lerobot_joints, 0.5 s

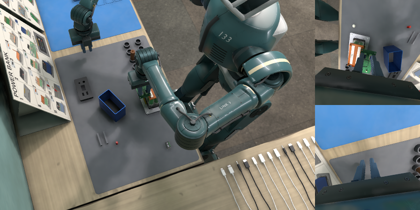R joints 102 43 -123 87 -79 66 -50, 509 -276 44, -1 -1 -100, -100 2 1, 15. L joints 95 21 -97 110 -88 84 -1, 374 23 119, 1 0 -100, 100 0 1, 21. Torso joints 413. Base. Camera 662 723 1432, -21 -42 -88, -93 35 6
{"right_j1.pos": 101.7, "right_j2.pos": 43.5, "right_j3.pos": -123.4, "right_j4.pos": 86.9, "right_j5.pos": -79.3, "right_j6.pos": 66.1, "right_j7.pos": -50.3, "right_grip.pos": 14, "left_j1.pos": 95.1, "left_j2.pos": 20.6, "left_j3.pos": -96.8, "left_j4.pos": 109.9, "left_j5.pos": -87.5, "left_j6.pos": 83.8, "left_j7.pos": -1.2, "left_grip.pos": 19, "t1.pos": 412.5, "forward.pos": 0.0, "left.pos": 0.0, "turn_left.pos": 0.0}

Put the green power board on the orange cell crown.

{"right_j1.pos": 101.7, "right_j2.pos": 43.5, "right_j3.pos": -123.4, "right_j4.pos": 86.9, "right_j5.pos": -79.3, "right_j6.pos": 66.1, "right_j7.pos": -50.3, "right_grip.pos": 14, "left_j1.pos": 93.9, "left_j2.pos": 20.6, "left_j3.pos": -97.8, "left_j4.pos": 116.9, "left_j5.pos": -89.6, "left_j6.pos": 82.7, "left_j7.pos": 5.6, "left_grip.pos": 11, "t1.pos": 412.5, "forward.pos": 0.0, "left.pos": 0.0, "turn_left.pos": 0.0}
